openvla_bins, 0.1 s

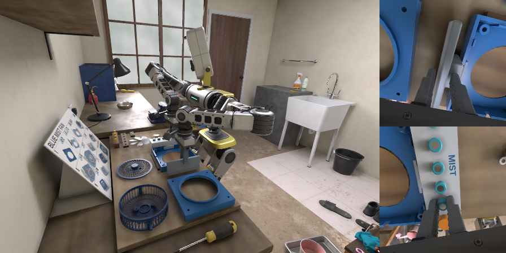R -98 51 1032, -3 93 36, -52 -32 79, 14. L -26 145 804, -2 93 37, -40 -34 85, 24. Base. Camera 514, 3 -93 -36

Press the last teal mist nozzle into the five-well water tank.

128 129 128 128 128 128 0 128 128 128 128 128 128 56 128 128 128
